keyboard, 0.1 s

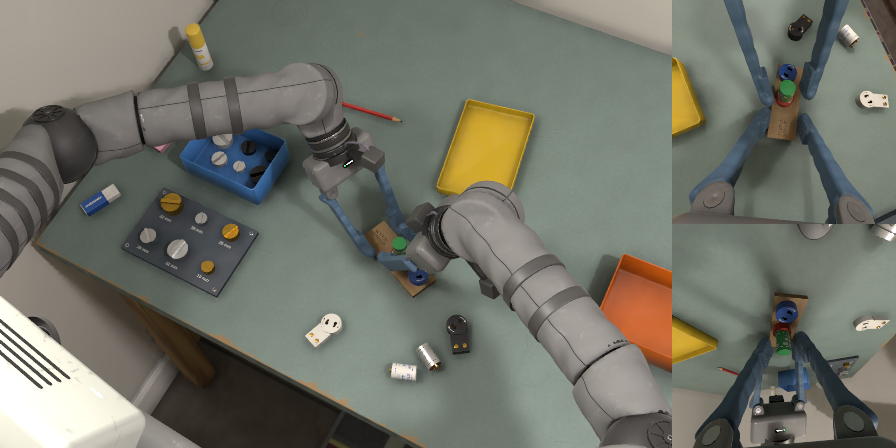R -39 1191 587, -43 85 31, -58 0 -81, 38. L -68 1218 621, 34 82 -47, -81 0 -58, 42. Camera 1238, -10 88 46, 99 11 0

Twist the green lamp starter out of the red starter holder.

R> x38 L> x14
